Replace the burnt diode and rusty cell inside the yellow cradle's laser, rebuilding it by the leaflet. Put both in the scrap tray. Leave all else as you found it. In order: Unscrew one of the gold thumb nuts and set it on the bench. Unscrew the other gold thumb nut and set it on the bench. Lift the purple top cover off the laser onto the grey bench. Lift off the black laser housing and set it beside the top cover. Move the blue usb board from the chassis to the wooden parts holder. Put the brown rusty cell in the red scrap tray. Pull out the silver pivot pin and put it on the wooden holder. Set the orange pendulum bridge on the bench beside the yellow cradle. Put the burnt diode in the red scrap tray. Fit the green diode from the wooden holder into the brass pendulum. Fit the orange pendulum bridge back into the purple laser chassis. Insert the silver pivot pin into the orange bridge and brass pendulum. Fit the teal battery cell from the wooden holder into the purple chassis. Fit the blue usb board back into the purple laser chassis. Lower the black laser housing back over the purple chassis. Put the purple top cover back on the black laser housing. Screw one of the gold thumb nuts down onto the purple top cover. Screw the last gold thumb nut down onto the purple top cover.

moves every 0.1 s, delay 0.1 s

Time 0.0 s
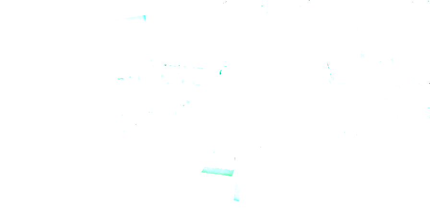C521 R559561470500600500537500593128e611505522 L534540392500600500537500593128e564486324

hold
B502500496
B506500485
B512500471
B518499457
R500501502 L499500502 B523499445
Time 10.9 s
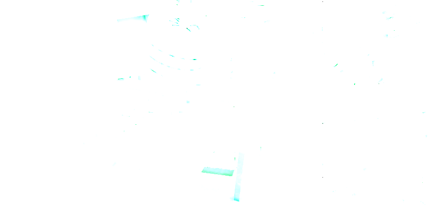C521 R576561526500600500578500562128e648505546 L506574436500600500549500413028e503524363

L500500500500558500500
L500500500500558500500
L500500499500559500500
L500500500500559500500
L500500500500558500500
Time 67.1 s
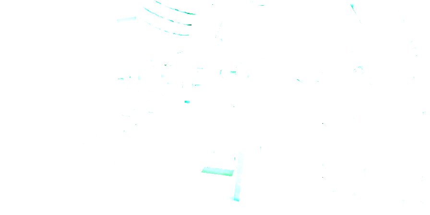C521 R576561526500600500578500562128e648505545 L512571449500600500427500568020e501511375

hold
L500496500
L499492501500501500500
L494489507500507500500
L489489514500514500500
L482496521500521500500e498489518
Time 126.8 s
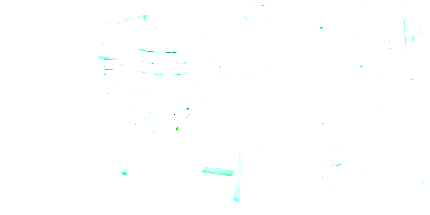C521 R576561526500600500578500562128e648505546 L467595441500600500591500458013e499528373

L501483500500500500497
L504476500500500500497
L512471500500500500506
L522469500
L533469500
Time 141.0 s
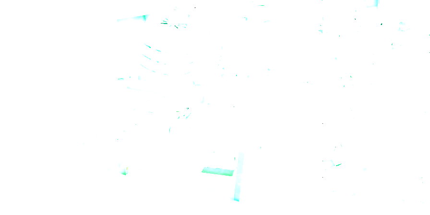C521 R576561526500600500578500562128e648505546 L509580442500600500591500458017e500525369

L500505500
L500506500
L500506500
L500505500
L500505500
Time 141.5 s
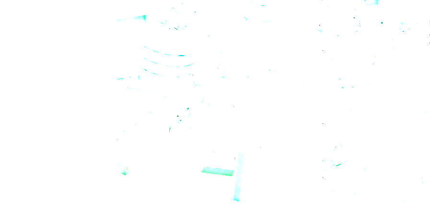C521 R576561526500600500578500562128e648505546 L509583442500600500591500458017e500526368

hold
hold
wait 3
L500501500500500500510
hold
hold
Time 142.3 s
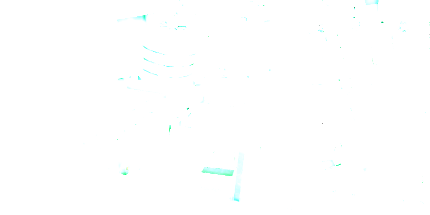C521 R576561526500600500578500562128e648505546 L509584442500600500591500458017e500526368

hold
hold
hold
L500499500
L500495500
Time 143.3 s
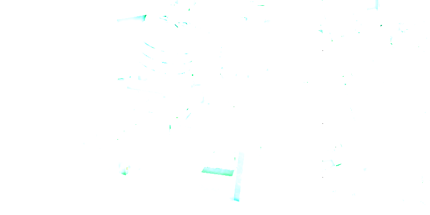C521 R576561526500600500578500562128e648505546 L509574443500600500591500458027e500524369

L498478517e495485519
L497490529
L494502542
L493512551
L493516555
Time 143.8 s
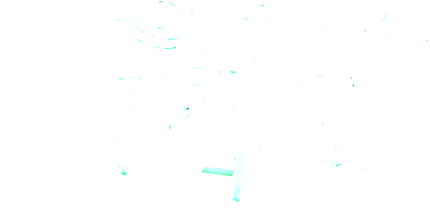C521 R576561526500600500578500562128e648505546 L507567458501600499591499458021e497517383

L493517556e498495550
L493517557
L493517557
L492517557
L492517556
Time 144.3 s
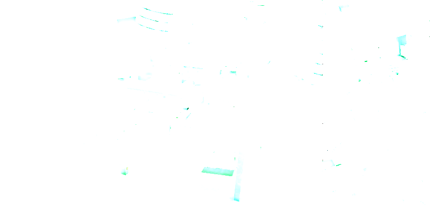C521 R576561526500600500578500562128e648505546 L503577489501600499591499458021e496516412

L493517552501499501500e515506547
L494516545e517505542
L495514532
L497513520
L498512509
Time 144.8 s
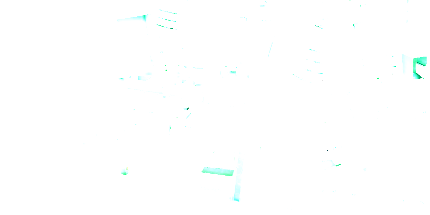C521 R576561526500600500578500562128e648505546 L501585513501600499591499459021e505519437

L499510503
L499507500
hold
L500501500
hold
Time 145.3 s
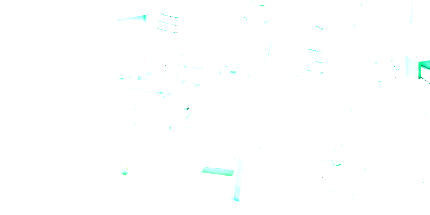C521 R576561526500600500578500562128e648505546 L500589514500600500591500459021e505522439

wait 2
L500502500
L500505500
L499508499
L499510499
L500508500
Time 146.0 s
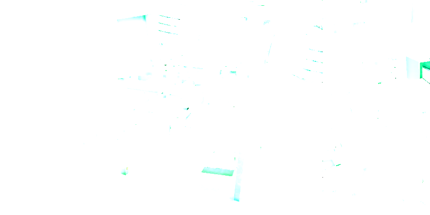C521 R576561526500600500578500562128e648505546 L500591514500600500591500459021e505523439

L500505500
hold
hold
L500500500501500500487
hold
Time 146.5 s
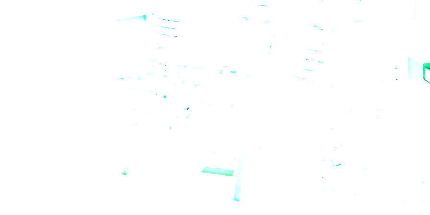C521 R576561526500600500578500562128e648505546 L500593514500600500591500459021e505524439

hold
hold
hold
hold
L500499500
L500496500
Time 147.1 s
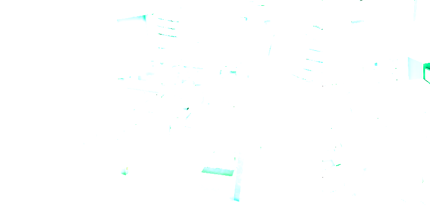C521 R576561526500600500578500562128e648505546 L500593514500600501591500459012e505524439

L500491500
L500484500
L501477499
L501472495e501483497
L501470488
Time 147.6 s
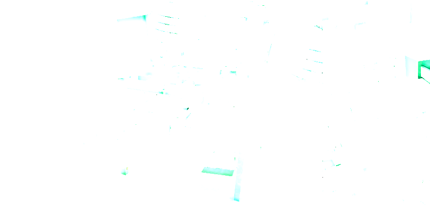C521 R576561526500600500578500562128e648505546 L500586514500600501591500459012e505521438

L503474476
L505478465
L506482456
L506484450
L506485448
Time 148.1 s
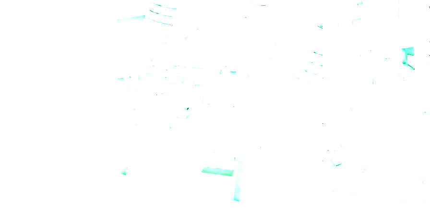C521 R576561526500600500578500563128e648506546 L502573499499600501591501459012e500514423

L507485448498500499500e493496453
L507485448e497495455
L507485448
L507485448
L506486448
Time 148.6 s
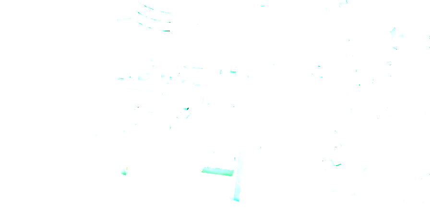C521 R576561526500600500578500562128e648506546 L506564470500600501591501459012e496513397

L506489451
L506493456
L504503467
L503513478
L501521489
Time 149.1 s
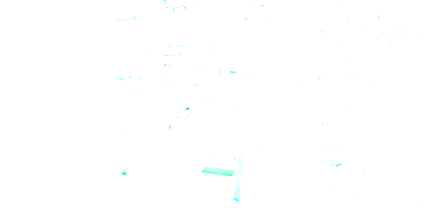C521 R576561525500600500578500562128e648506546 L509560445500600501591501459012e499518375

L500524496
L500521499
L500515500
L500508500
L500504501
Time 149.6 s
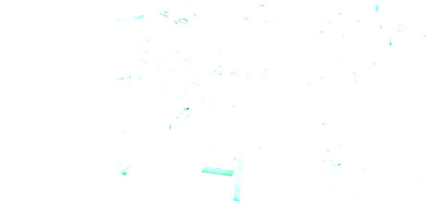C521 R576561526500600500578500562128e648505546 L509571442500600500591500459012e500523371

hold
hold
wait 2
L500501499
L500503499
L500505500
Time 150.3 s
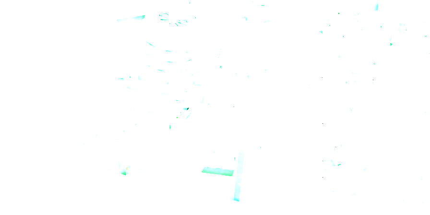C521 R576561526500600500578500562128e648505546 L509572442500600500591500459012e500523370

L500505500
L500505500
L500506500
L500506500
L500505500
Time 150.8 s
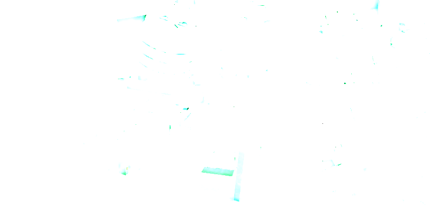C521 R576561526500600500578500562128e648505546 L509575442500600500591500459012e500524370

L500505500
L500506500
L500506500
L500505500
L500505500
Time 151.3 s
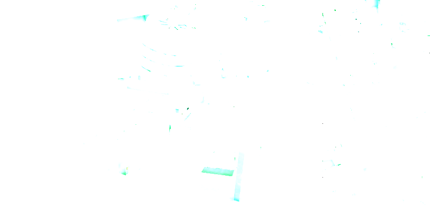C521 R576561526500600500578500562128e648505546 L509579442500600500591500459012e500525369

L500506500
L500506500
L500505500
L500505500
hold
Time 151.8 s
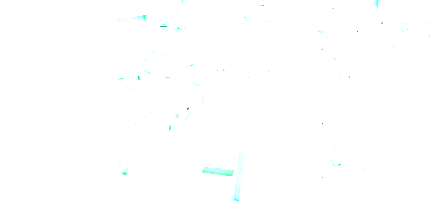C521 R576561526500600500578500562128e648505546 L509582442500600500591500459012e500526369

hold
hold
L500501500500500500510
hold
hold
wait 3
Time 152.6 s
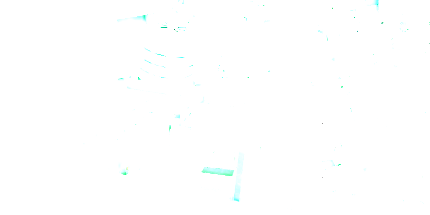C521 R576561526500600500578500562128e648506546 L509582442500600500591500459022e500526369

L500497500
L500493500
L500487500e500494502
L500478500e500491502
L497474501500502500503
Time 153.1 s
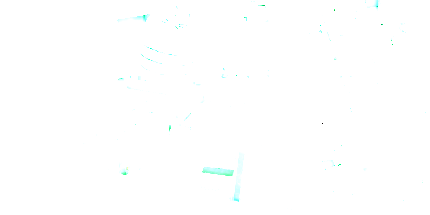C521 R576561526500600500578500562128e648505546 L509578442500600500591500459022e500525369

L491474504500506500500
L480481507500511500500
L469492510500517500500
L458502514500523500500
L450510517500528501500
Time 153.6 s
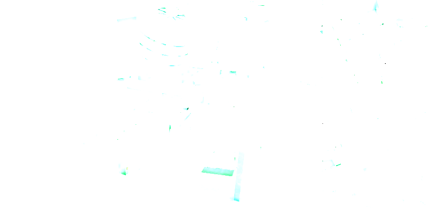C521 R576561526500600500578500562128e648506546 L498568446501600500580500440025e499522373

L447513518500530501500e494498520
L446514518500531501500e494498523
L448514517501529501500e494499526
L453514516501526501500e495500526
L463512513501521502500
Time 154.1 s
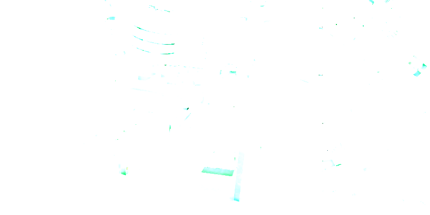C521 R576561526500600500578500562128e648505546 L470575456502600500537499407025e496521386

L475512509500514502500
L486512505500508502500
L494511502
L498507500
L500505500
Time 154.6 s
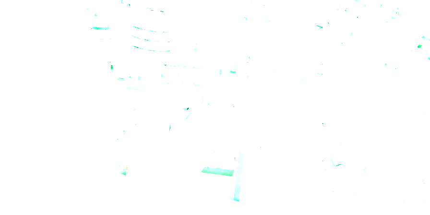C521 R576561526500600500578500562128e648505546 L460581459500600500518500402025e494522393

hold
L500501500
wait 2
L500503500
L500507499
L500512499
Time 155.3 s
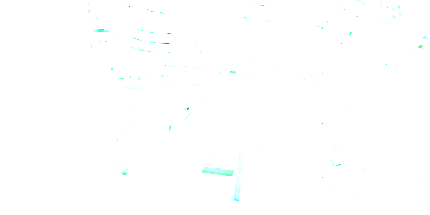C521 R576561526500600500578500562128e648505546 L460583459500600500518500402025e494523393

L500515500
L500513500
L500508500501500500487
hold
hold
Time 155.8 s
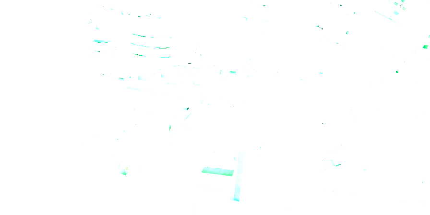C521 R576561526500600500578500562128e648505546 L460589459500600500518500402025e494525392

L500500500
L500499500
L500496500
L500491500
L501482500
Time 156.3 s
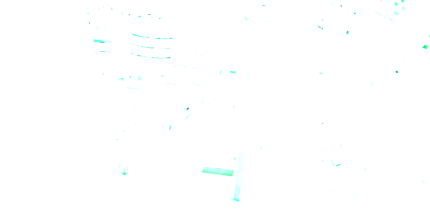C521 R576561526500600500578500562128e648505546 L460588459500600501518501402017e494525392

L503475500
L510471499e501489499
L519470498e502487495
L531472496
L542475495499500499500
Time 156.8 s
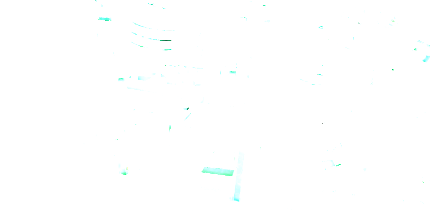C521 R576561526500600500578500562128e648505546 L466573458499600501518501402017e495521390

L549477495
L553479495
L554479494
L553479494
L553480494e503488498
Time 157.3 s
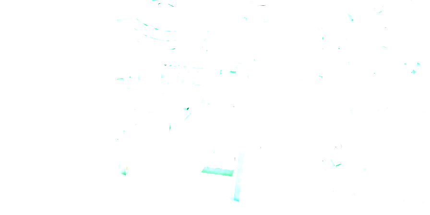C521 R576561526500600500578500562128e648505546 L494561455499600500518500402017e497518384

L551482495
L543491496
L532503497
L519517498
L509528499
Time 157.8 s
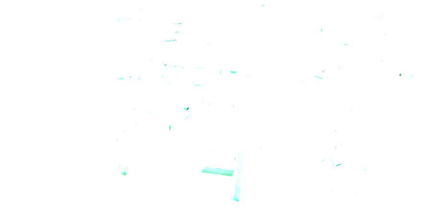C521 R576561526500600500578500562128e648505546 L516557452499600500518500402017e498513384

L503534500
L501536501
L500534500
L500529500
L500522500
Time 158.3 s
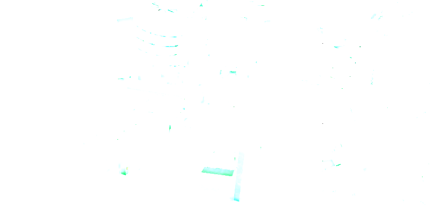C521 R576561526500600500578500562128e648505546 L518576452500600499518499402017e497520382

L500516500
L500509500
L500504500e500499498
Le501496500
L500500500
